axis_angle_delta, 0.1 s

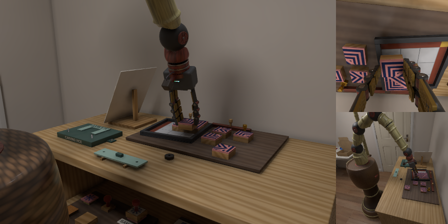R 691 89 80, 33 10 -94, -28 96 0, 49. Base. Camera 14 -480 319, 70 68 -24, 69 -72 -1

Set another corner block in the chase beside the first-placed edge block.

position: 0.0 0.1 -0.2; gripper: 4.3
base: 0.0 0.0 0.0
